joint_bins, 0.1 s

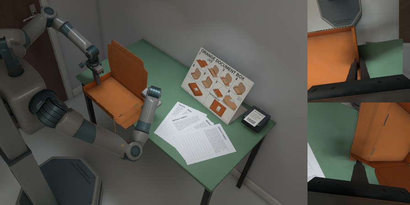R joints 34 34 -25 98 61 -90 28, 653 -230 833, 23 42 -88, -11 91 41, 0. L joints 94 32 -121 109 83 -62 77, 550 164 815, 0 0 -100, 0 100 0, 9. Torso joints 712. Base. Camera -207 -1146 2223, 48 48 -74, 72 -70 1

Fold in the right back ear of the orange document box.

124 126 126 139 124 126 137 0 128 128 128 128 128 128 128 0 128 128 128 128
